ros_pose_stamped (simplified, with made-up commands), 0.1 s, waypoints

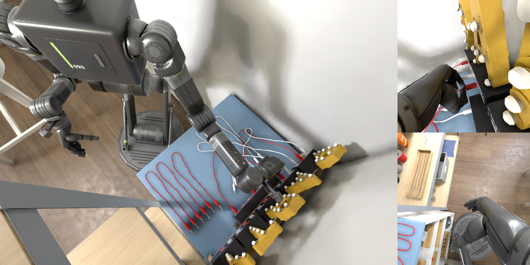R 263 -89 122, 4 70 -72, 53 -62 -58, 96, tips 15 -12 123, 21 106 124, 4 106 125, -13 107 122, -28 104 102. L 273 722 102, 3 46 -89, 80 -55 -25, 0, tips 15 -38 106, 19 -53 108, 7 -44 67, -10 -41 60, -22 -40 55. Base. Camera 450 380 940, -35 -1 -94, -11 99 3
right_pose: {position: {x: 0.2633, y: -0.0888, z: 0.1216}, orientation: {x: -0.893, y: -0.249, z: -0.120, w: 0.356}}
right_gripper: {position: 0.0960}
right_thumb: {thumb_x: 0.0150, thumb_y: -0.0121, thumb_z: 0.1231}
right_index: {index_x: 0.0211, index_y: 0.1057, index_z: 0.1242}
right_middle: {middle_x: 0.0040, middle_y: 0.1064, middle_z: 0.1253}
right_ring: {ring_x: -0.0125, ring_y: 0.1067, ring_z: 0.1216}
right_little: {little_x: -0.0281, little_y: 0.1044, little_z: 0.1022}
left_pose: {position: {x: 0.2731, y: 0.7225, z: 0.1025}, orientation: {x: -0.871, y: -0.431, z: -0.118, w: 0.205}}
left_gripper: {position: 0.0000}
left_thumb: {thumb_x: 0.0147, thumb_y: -0.0379, thumb_z: 0.1063}
left_index: {index_x: 0.0188, index_y: -0.0533, index_z: 0.1077}
left_middle: {middle_x: 0.0067, middle_y: -0.0439, middle_z: 0.0674}
left_ring: {ring_x: -0.0098, ring_y: -0.0412, ring_z: 0.0601}
left_little: {little_x: -0.0217, little_y: -0.0404, little_z: 0.0547}
base: {forward: 0.0000, left: 0.0000, turn_left: 0.000}

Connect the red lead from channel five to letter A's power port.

right_pose: {position: {x: 0.2625, y: -0.0891, z: 0.1217}, orientation: {x: -0.893, y: -0.249, z: -0.120, w: 0.356}}
right_thumb: {thumb_x: 0.0149, thumb_y: -0.0120, thumb_z: 0.1231}
right_index: {index_x: 0.0211, index_y: 0.1056, index_z: 0.1243}
right_middle: {middle_x: 0.0039, middle_y: 0.1063, middle_z: 0.1253}
right_ring: {ring_x: -0.0126, ring_y: 0.1067, ring_z: 0.1216}
right_little: {little_x: -0.0282, little_y: 0.1043, little_z: 0.1022}
left_pose: {position: {x: 0.2789, y: 0.7276, z: 0.1025}, orientation: {x: -0.869, y: -0.434, z: -0.120, w: 0.207}}
left_thumb: {thumb_x: 0.0188, thumb_y: -0.0498, thumb_z: 0.0988}
left_index: {index_x: 0.0209, index_y: -0.0413, index_z: 0.1007}
left_middle: {middle_x: 0.0067, middle_y: -0.0439, middle_z: 0.0673}
left_ring: {ring_x: -0.0099, ring_y: -0.0413, ring_z: 0.0598}
left_little: {little_x: -0.0211, little_y: -0.0404, little_z: 0.0542}
base: {forward: -0.0001, left: -0.0002, turn_left: 0.001}
